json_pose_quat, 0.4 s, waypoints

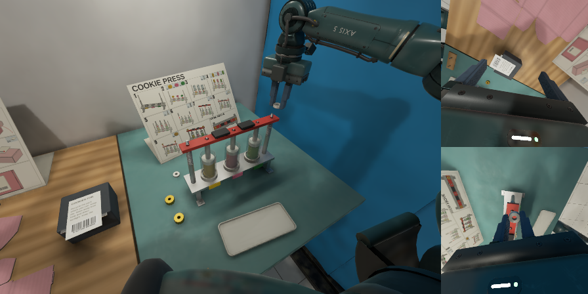R 514 -346 259, 0 0 -100, -87 -49 0, 22. L 432 340 295, 0 0 -100, 88 48 0, 110. Base. Head -19 41. Camera 109 -27 512, 71 -24 -66, -33 -95 0
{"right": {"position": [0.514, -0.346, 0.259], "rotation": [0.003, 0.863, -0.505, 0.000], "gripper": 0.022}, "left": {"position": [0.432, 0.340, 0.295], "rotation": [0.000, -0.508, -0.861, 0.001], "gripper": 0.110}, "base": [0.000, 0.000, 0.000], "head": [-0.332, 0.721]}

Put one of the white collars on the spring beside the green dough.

{"right": {"position": [0.518, -0.337, 0.246], "rotation": [0.001, 0.862, -0.506, 0.000], "gripper": 0.015}, "left": {"position": [0.431, 0.340, 0.295]}, "head": [-0.334, 0.721]}
